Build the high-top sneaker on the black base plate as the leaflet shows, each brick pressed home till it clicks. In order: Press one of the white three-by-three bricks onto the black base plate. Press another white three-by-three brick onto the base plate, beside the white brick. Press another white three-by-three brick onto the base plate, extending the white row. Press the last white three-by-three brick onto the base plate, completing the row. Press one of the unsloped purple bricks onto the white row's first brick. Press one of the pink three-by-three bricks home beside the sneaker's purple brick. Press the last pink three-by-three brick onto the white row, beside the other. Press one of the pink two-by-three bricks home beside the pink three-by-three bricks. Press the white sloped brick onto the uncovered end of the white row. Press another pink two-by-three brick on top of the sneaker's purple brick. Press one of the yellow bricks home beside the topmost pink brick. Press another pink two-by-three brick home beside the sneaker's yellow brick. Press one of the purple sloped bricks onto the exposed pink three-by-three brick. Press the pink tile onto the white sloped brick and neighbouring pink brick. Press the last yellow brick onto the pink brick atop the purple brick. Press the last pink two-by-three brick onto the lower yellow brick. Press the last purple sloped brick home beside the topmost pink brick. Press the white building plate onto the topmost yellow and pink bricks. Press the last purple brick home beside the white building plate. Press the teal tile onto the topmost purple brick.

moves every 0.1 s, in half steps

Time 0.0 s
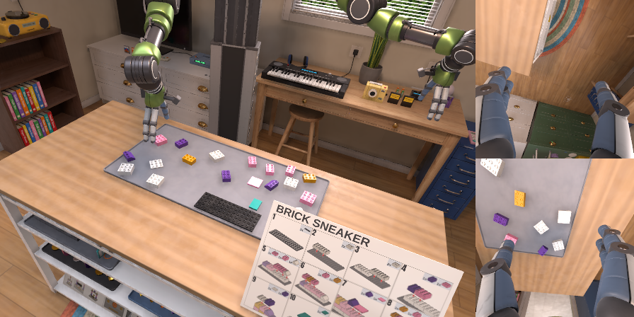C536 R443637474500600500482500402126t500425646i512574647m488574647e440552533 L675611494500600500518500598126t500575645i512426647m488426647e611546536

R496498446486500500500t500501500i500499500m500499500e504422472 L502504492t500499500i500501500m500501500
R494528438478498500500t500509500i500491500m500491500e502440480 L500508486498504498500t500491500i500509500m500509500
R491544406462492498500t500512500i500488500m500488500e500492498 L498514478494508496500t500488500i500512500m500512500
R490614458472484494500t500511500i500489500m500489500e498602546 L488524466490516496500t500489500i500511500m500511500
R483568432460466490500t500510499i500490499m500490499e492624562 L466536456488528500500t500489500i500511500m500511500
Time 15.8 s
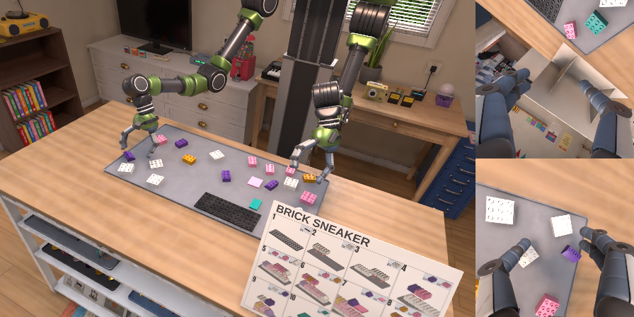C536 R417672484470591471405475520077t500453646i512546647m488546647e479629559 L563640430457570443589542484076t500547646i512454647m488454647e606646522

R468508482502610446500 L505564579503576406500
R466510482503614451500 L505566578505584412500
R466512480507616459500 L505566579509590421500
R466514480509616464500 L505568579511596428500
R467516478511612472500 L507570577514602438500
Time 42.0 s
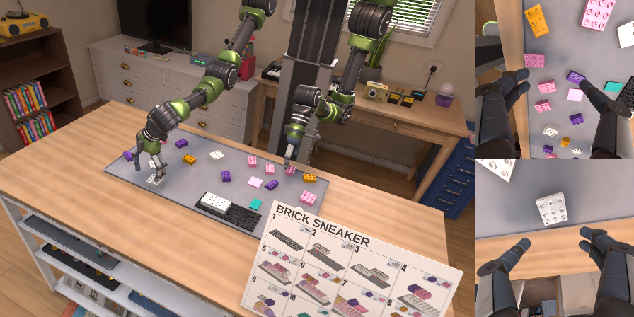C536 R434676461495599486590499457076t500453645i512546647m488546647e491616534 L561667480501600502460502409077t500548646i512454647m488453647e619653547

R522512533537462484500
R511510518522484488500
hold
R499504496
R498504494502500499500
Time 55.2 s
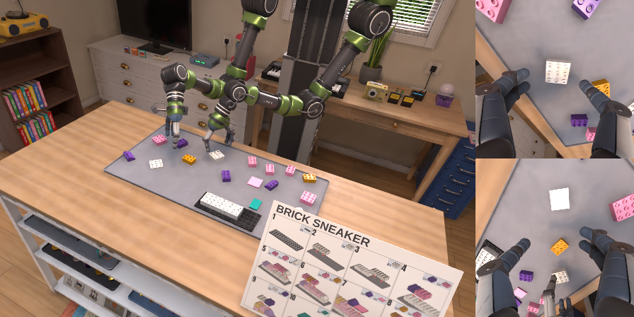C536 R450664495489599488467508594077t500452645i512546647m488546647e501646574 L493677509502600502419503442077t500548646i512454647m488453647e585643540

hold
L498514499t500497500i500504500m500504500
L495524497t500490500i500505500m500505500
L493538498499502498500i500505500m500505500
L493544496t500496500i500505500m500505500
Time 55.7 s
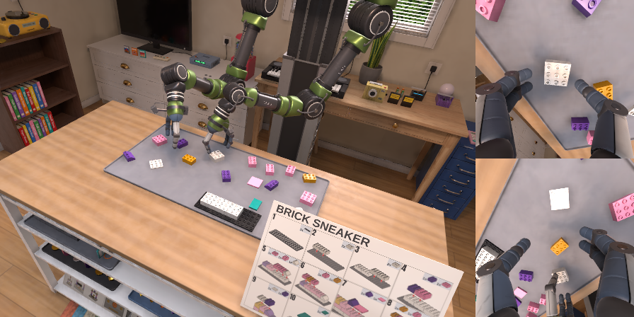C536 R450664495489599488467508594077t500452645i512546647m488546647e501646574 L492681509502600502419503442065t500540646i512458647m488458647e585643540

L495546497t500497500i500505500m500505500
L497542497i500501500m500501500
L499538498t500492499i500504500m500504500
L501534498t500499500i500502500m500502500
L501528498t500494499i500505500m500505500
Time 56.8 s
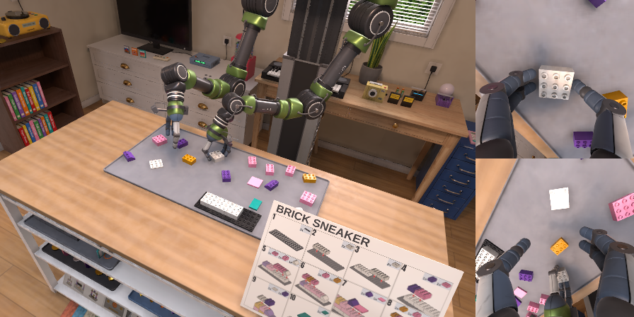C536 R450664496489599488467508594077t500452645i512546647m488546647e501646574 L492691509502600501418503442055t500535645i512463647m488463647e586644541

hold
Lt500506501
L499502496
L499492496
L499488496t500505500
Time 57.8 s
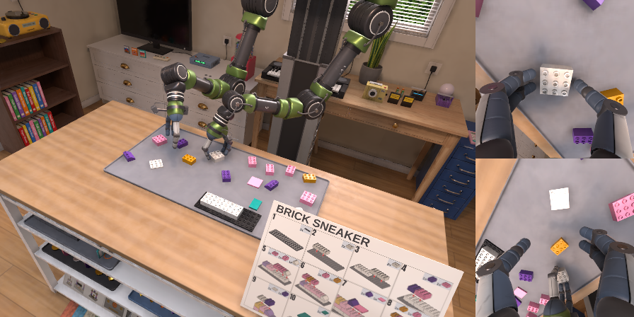C536 R450664495489599488467508594077t500452645i512546647m488546647e501646574 L492688509502600501418503442058t500539646i512463647m488463647e586644541

Lt500496500i500504500m500504500
Lt500488500i500512500m500512500
Lt500488500
Lt500495500i500503500m500503500
Lt500493498i500505499m500505499
Lt500483494i500513496m500512496
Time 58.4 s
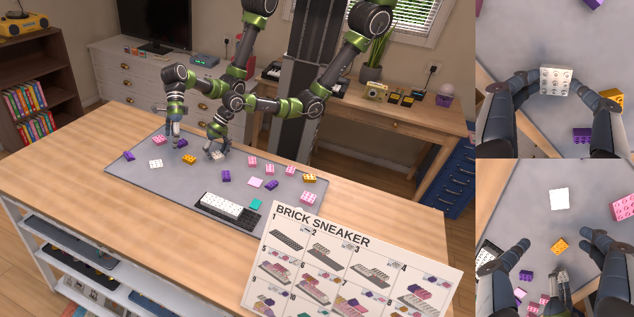C536 R450664495489599488467508594077t500452645i512546647m488546647e501646574 L492688509502600501418503442044t500531646i512470647m488470647e586644541

Lt500474490i500521494m500520494
Lm500520494
Li500522494m500522494
Lt500476492
L499500496
L502488491
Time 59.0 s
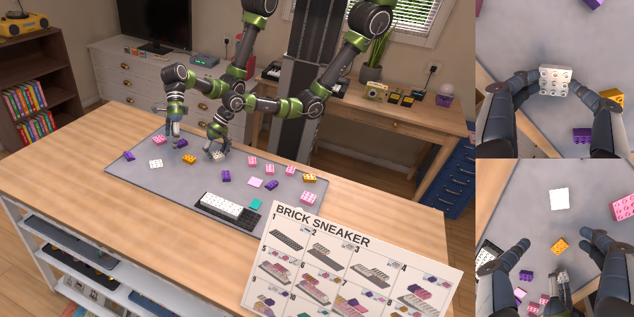C536 R450664495489599488467508594077t500452645i512546647m488546647e501646574 L492688509502600501418503442041t500529645i512470647m488470646e586644541

L507472479500496500500
L519454447500490500500
L531446410502482499500
L544448374502476499500
R503502495 L554456350502472499500
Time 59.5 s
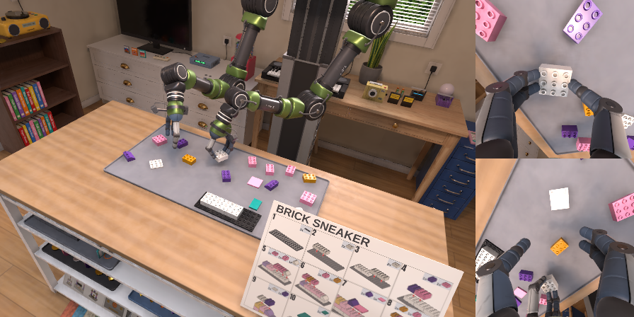C536 R450664496489599488467508594077t500452645i512546647m488546647e501646574 L496679497502600502424503436041t500529645i512470647m488470646e585643537

R514498492502500499500 L559468338500472500500
R531492485504504499500 L562478333500470500500
R568496475505508496500 L561486332499470498500
R602504463507512494500 L561492332499470498500
R632518453510514491500 L563498331499472498500
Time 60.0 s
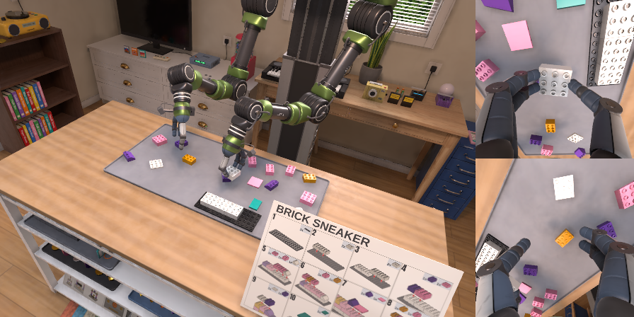C536 R459663493490599491471506595077t500452645i512546647m488546647e505647574 L509674463502600503439504421041t500529645i512470647m488470646e584638523

R647528447510514491500 L562504333500474500500
R653538445512516490500 L559512338498476501500
R653546447510516491500 L553518353498478501500
R646552449509514489500 L541524387498484501500
R630554454508512490500 L526528422498490501500
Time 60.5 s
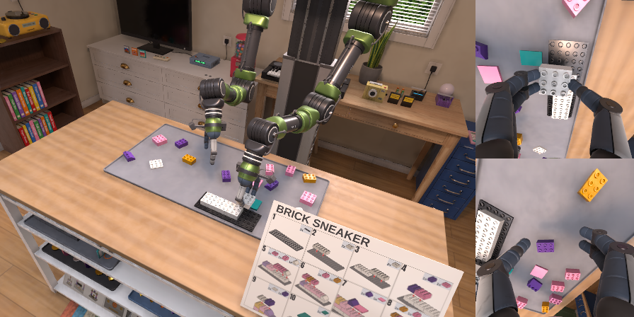C536 R487669483495600499481500598077t500452645i512546647m488546647e515648572 L520675434502600503452504412041t500529645i512470647m488470646e584630507

R598552465506510492500 L512530459
R563544479 L503530481
R532530489 L498526492
L497520497
hold
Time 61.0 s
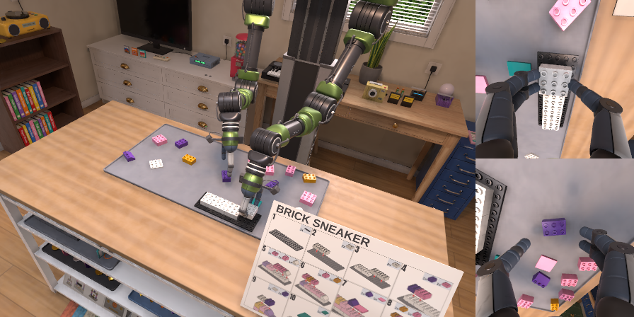C536 R504677478499600502486497599077t500452645i512546647m488546647e518648572 L523680427501600503455503411041t500529645i512470647m488470646e584628504

hold
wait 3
L496506495
R497504497 L495506495
hold
hold
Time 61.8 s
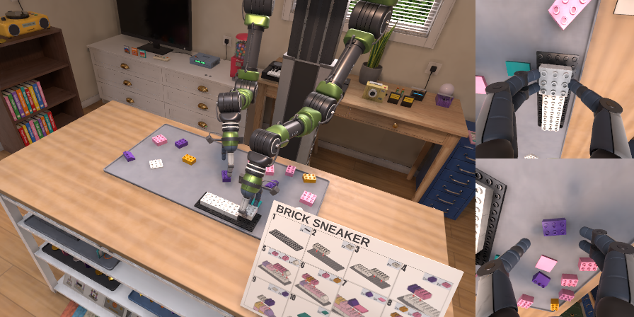C536 R504677478499600502486498599077t500452645i512546647m488546647e518648572 L522681427501600503455503411041t500529645i512470647m488470646e584628504

hold
L496514495501500498500
R499504498 L494522493503500495500
L492528494
L492530494
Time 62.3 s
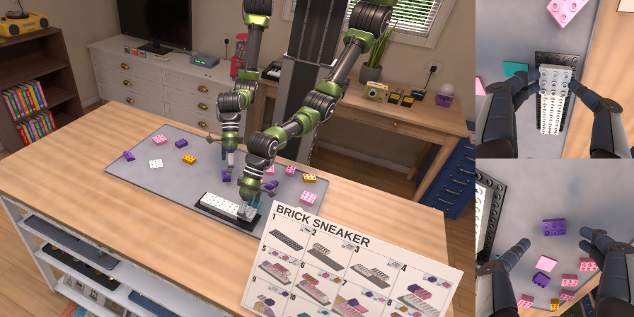C536 R504678478499600502486498599077t500452645i512546647m488546647e518648572 L522683427503600504455505411041t500529645i512470647m488470646e582627503

L495528495
L495522497i500523493m500522493
L497516497
L497514497
L497514497
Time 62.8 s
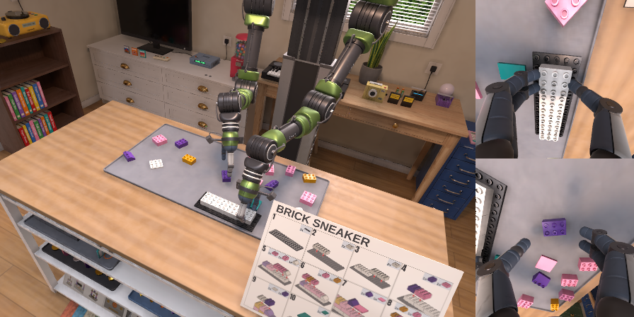C536 R504677478499600502486498599077t500452645i512546647m488546647e518648572 L522686427504600504455505411041t500529645i512470646m488471646e582626503

L498516499
L496524495501498498500
L495532491503498497500
L496538493
L498544494504500499500t500478493
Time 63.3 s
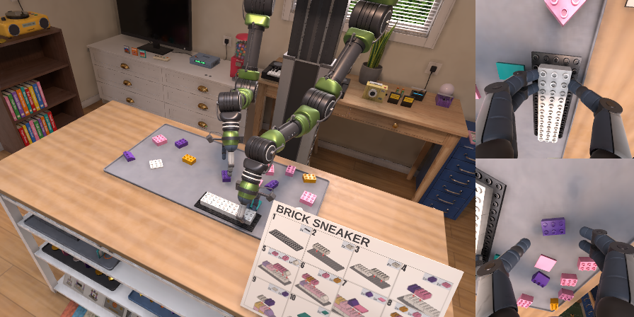C536 R504677479499600502486498599077t500452645i512546647m488546647e518648572 L521687426504600504456506411041t500528644i512470646m488470646e581624502

L499544496500500500500t500476492i500522495m500522495
L499536498
L499522498
L499508498
L499506498
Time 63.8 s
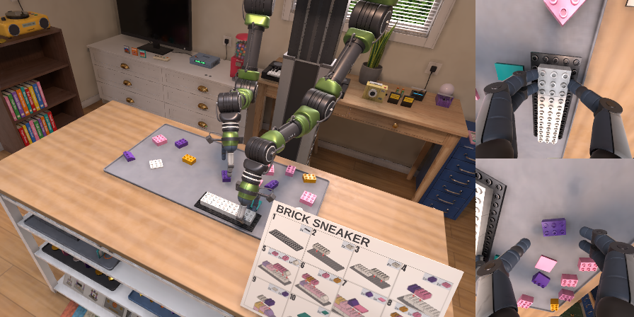C536 R504678478499600502486498599077t500452645i512546647m488546647e518648571 L521688426504600504456506411041t500527644i512469646m488469646e581625502

hold
hold
hold
hold
hold
R497516497t500505500i500495500m500495500 L499508496t500488497i500511498m500511498
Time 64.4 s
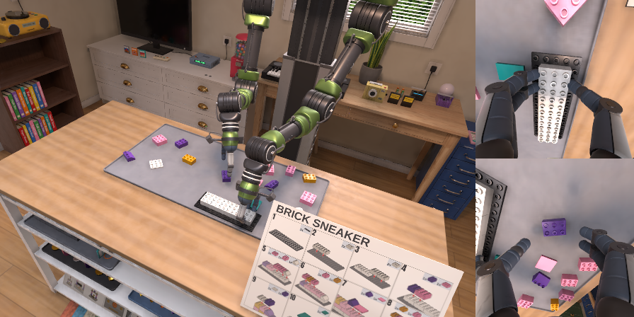C536 R504677478499600502486498599077t500452645i512546647m488546647e518648572 L521687426504600504456505411041t500528644i512470647m488470646e581626503

R495528497502502499500 L499506496t500499500i500500501m500500501
R493540498t500505500i500495500m500495500 Lt500501500i500499500m500499500
R495548497t500505500i500495500m500495500 L499502496t500502500i500497500m500497500
R497548497t500505500i500495500m500495500 L501494498500498500500t500503500i500496500m500496500
R498546499i500497500m500497500 L506480500500494500500t500508500i500492499m500492499
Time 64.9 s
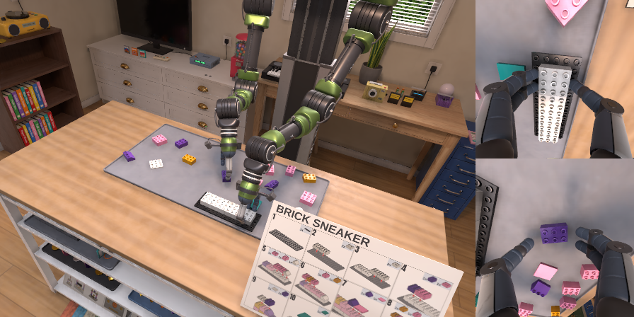C536 R503684478500600503487497599063t500459645i512539647m488539647e519649573 L522687427504600504456506410047t500531645i512467647m488467647e582626503

R499534496t500512498i500491499m500491499 L521468507500484500500t500517501i500487500m500487500
R499526498t500504500i500497500m500497500 L537462515500474500500t500515501
Rt500499500i500499500m500499500 L540468516500472500500i500492500
Rt500495501i500503500m500503500 L535476513500476500500
L518488505500484500500t500501500
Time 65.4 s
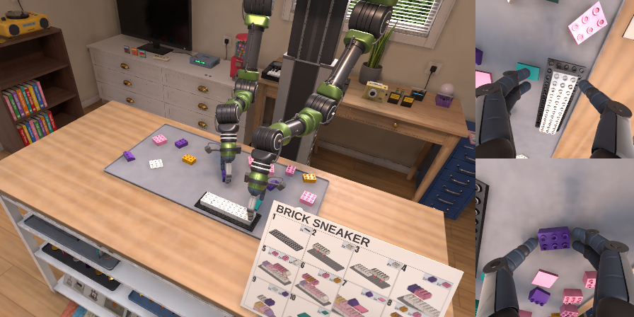C536 R503689478500600503487497599054t500464645i512535647m488535646e519649574 L527680429503600504468505405075t500547646i512454647m488455647e586631507

L508498500
hold
hold
Rt500504500i500496500m500496500 L507492502500494500500
Rt500512500i500488500m500488500 L521480509500484500500
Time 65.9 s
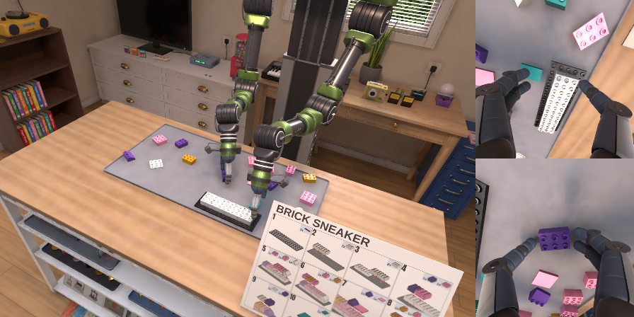C536 R503689478500600503487497599058t500462646i512537646m488537646e519649574 L529678430503600504473505404076t500547646i512454647m488454647e587632508

Rt500512500 L554472524500460500500
R499502496t500508500i500493500m500493500 L589474538500438500500
R498492494498492499500t500506498i500496499m500496499 L618482550500416500500
R497478490494480500500t500516495i500489497m500489497 L634490558500404500500
R493466481488454503500t500525490i500481494m500482494 L642500564500396500500
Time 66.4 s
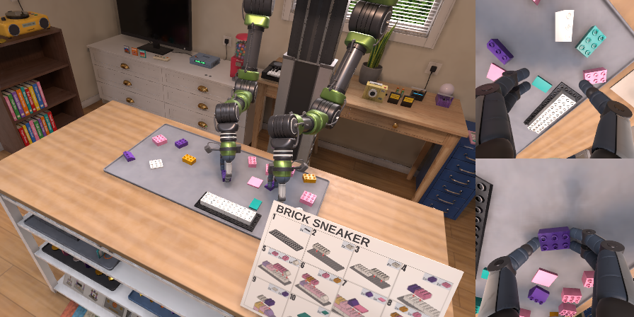C536 R503687478500600502483498599043t500470645i512530647m488530647e518649574 L548673439500600504517504402076t500547646i512453647m488454647e595640516

R491460474486426508500m500481495 L642508564499394498500
R487462466482402511500t500525491i500478494m500479494 L635518562499398496500
R485468463481388516500m500478494 L621524556499406496500
R484474459479382520500 L592532541499426496500
R484480457478380525500 L561532527501450498500
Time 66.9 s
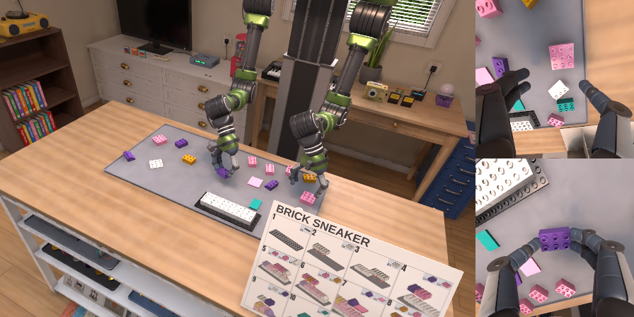C536 R500679472494599488426504567041t500472644i512530646m488530646e514646567 L574675451497600501576503435076t500547646i512453647m488454647e607648527

R484482457476382532500 L533526514501474498500
R483486455477382536500 L514516505501488498500
R485490454476384542500
R485492454477386546500
R485494454478390554500
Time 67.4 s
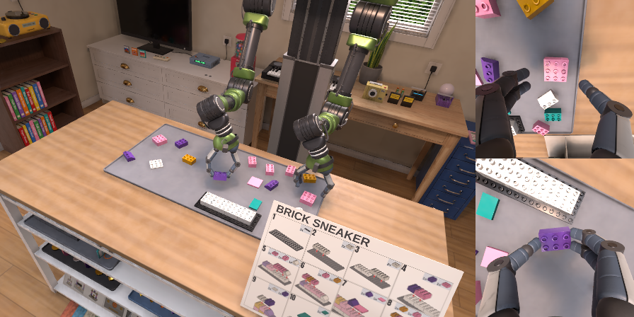C536 R497676463489593466401487498041t500472644i512530646m488530646e511642558 L579678453498600501583502445076t500547646i512453647m488454647e608648528

R485494452479392558500
R485496454480396564500
R486496456486398568500
R487498460493398571500
R486496464503398572500
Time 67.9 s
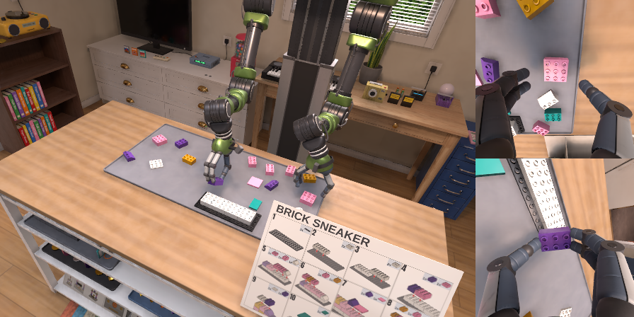C536 R494674454486581443443446438041t500472644i512530646m488530646e513639553 L579678453498600501583502445076t500547646i512453647m488454647e608648528

R487496468513398571500
R489498474524400570500
R491498482533398566500
R492498486539398560500
R491500490544396554500
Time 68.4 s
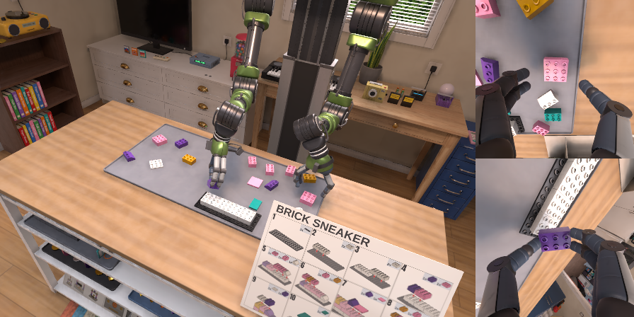C536 R492672449490582443528448419041t500472644i512530646m488530646e516635546 L579678453498600502583502445076t500547646i512453647m488454647e608648528

R491500490544396548500
R491500490545392543500
R491500490544390538500
R491502490543386534500
R489504489539384529500
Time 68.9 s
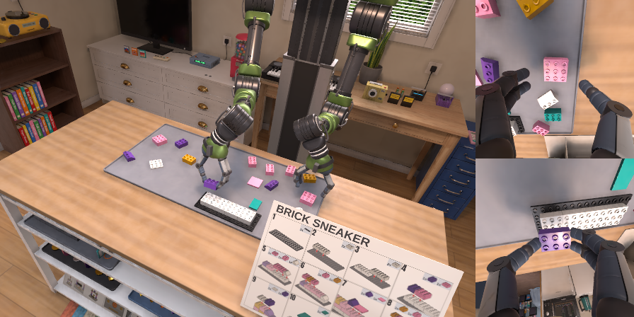C536 R491672448497595469593491465041t500472644i512530646m488530646e518631541 L579678453498600502583502445076t500547646i512453647m488454647e608648528

R490506488536382523500
R488506487532382518500
R489508484529380515500
R489510482525380510500
R489514482521384507500
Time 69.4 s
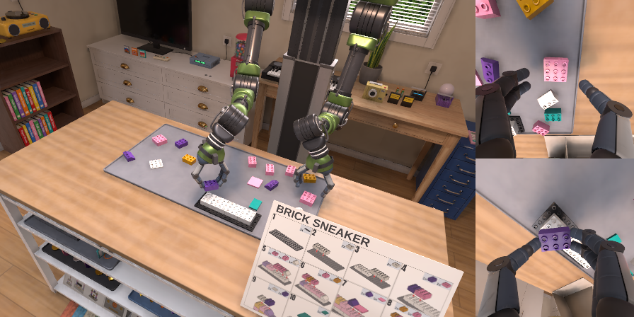C536 R489673446501600493587503548041t500472644i512530646m488530646e516630540 L579678453498600502583502445076t500547646i512453647m488454647e608648528

R487516483516392504500
R489518484511414501500t500523492i500478493
R492520488508440500500
R496524493506468498500
R497528497
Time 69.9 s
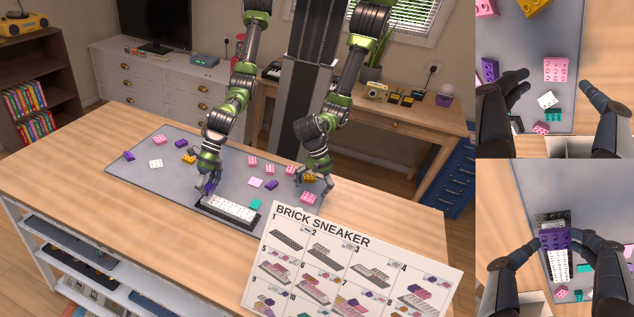C536 R488675444501600503547497588041t500471644i512530646m488530646e512629539 L579678453498600502583502445076t500547646i512453647m488454647e608648528

R497526497
R497520497
hold
hold
hold
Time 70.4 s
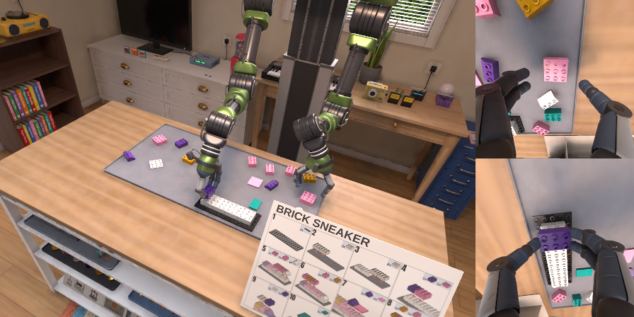C536 R488678444501600503546497589041t500471644i512530646m488530646e512629539 L579678453498600502583502445076t500547646i512453647m488454647e608648528

hold
hold
hold
R498506494
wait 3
R498510494500498500500
R498514492502498499500
R498518492
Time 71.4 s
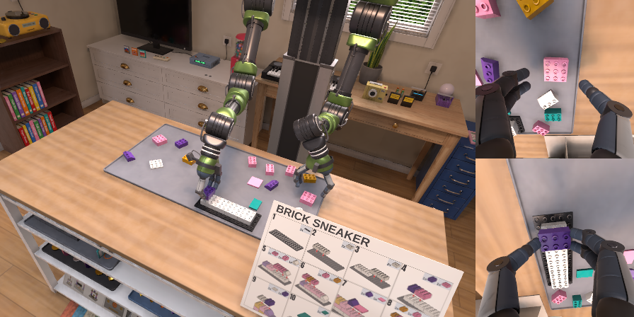C536 R488680444501600504545496589041t500471644i512530646m488530646e512629539 L579678453498600502583502445076t500547646i512453647m488454647e608648528

R498518494
R498516494
R499512496
R497512497
R497512497
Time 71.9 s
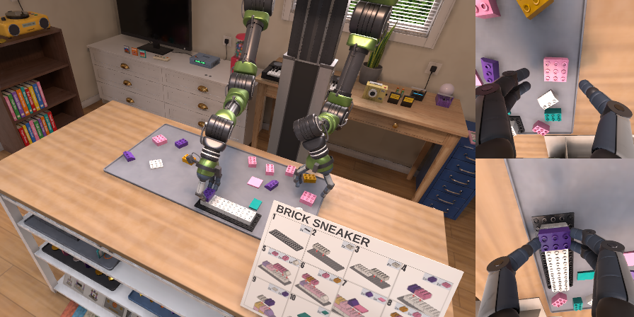C536 R488682444502600504545496589041t500471644i512530646m488530646e512628539 L579678453498600502583502445076t500547646i512453647m488454647e608648528

R499514496
R501516496
R496520495502500499500
R494526493504500499500
R495530495
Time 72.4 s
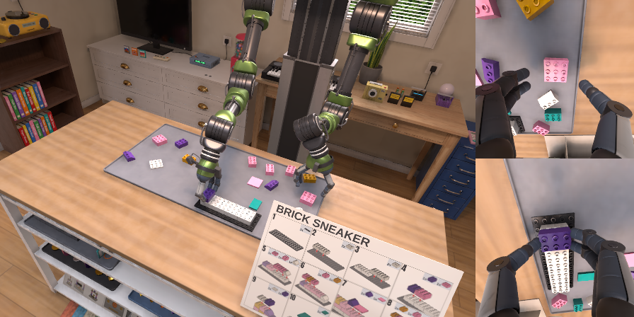C536 R488682443502600505545495589041t500472644i512530646m488530646e511628538 L579678453498600501583502445076t500547646i512453647m488454647e608648528

R497536497t500522493i500477493m500477493
R497534497500500500500
R499528498498500501500t500524492i500479495m500479495
R499518498
R499508496
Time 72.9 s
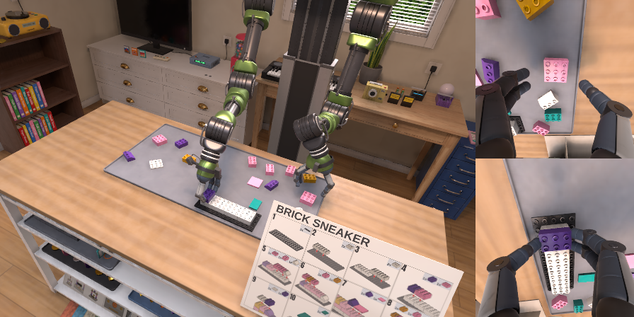C536 R488683443502600504545496589041t500472644i512530646m488530646e511628538 L579678453498600501583502445076t500547646i512453647m488454647e608648528

R499506496
hold
R499506498
hold
hold
hold
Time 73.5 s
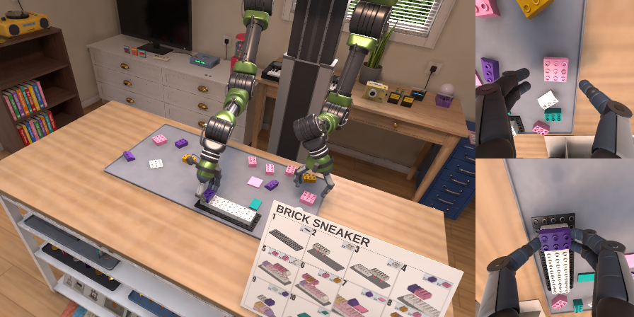C536 R488683444502600504545496589041t500472644i512530646m488530646e511628538 L579678453498600502583502445076t500547646i512453647m488454647e608648528

R499506496t500513497i500489498m500489498 L499514498500496500500t500495500i500505500m500505500
Rt500501500i500500501m500500501 L502526499500492500500
R499504496t500499500i500502500m500502500 L502538499500492500500
R497502497t500498500i500503500m500503500 L502546499500492500500t500495500i500505500m500505500
R496492499500502500500t500497500i500504500m500504500 L500546500t500495500i500505500m500505500
